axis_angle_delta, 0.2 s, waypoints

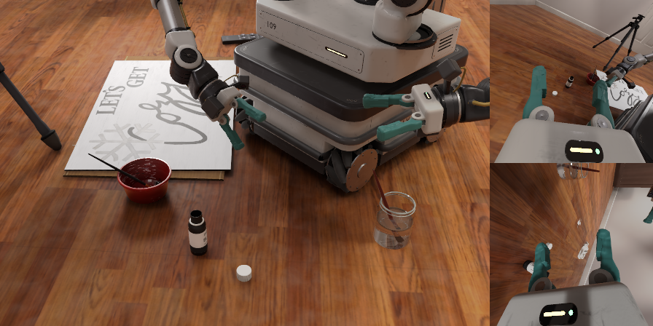R 380 61 202, -14 86 -48, -31 43 85, 72. L 355 342 353, 80 -59 -13, -59 -81 8, 72. Camera 990 768 798, -52 -62 -59, -76 65 -1

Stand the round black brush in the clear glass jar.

right position: 3.2 -5.2 0.2; rotation: -0.13 -0.92 0.36 23.6
left position: 0.0 0.0 0.0; rotation: 0.92 -0.27 0.30 0.1
